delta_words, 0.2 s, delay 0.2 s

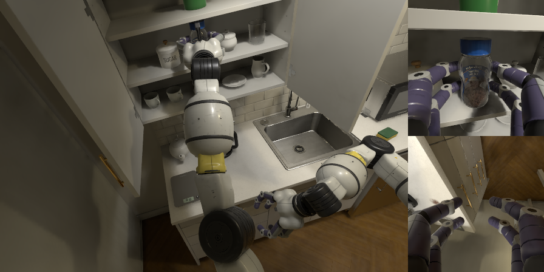R 137 965 449, -46 85 26, 1 30 -95, 66, tips 30 -46 234, 29 46 234, -29 46 234, -29 -46 234. L -66 332 956, -7 9 99, 100 0 7, 69, tips 29 46 234, 29 -49 234, -29 -49 234, -29 46 234. Camera 1981, -10 68 73, 99 15 0

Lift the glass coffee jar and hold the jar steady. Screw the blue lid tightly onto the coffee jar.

R right 0 close 1t500500500i500500500m500500500r500500500 L right 1 away 1 tipaway 0 open 4t500504500i500497500m500497500r500504500
